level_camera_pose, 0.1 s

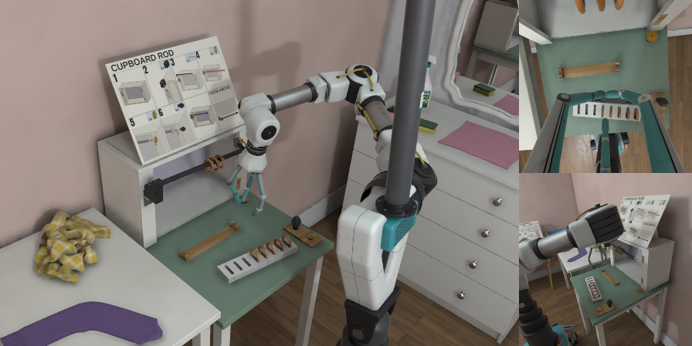R 10 951 1308, -15 98 13, 97 12 19, 37, tips 0 -7 200, 5 4 199, -53 30 199. Base. Camera 1133, 4 54 84, 100 -7 0
R502738577485598513597512519037t500500500i500500500m500500500 B500500500

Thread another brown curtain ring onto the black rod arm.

R507752567492599506599507516036t500501500
